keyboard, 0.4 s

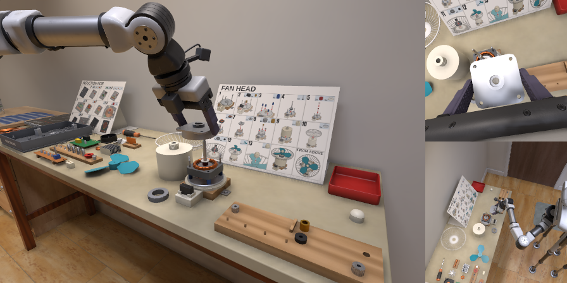R -37 135 513, 28 86 42, 84 0 -54, 80. Base. Camera 1140, -1 32 95, 100 3 0

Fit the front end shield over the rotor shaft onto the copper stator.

> a25 r7 w7 x10
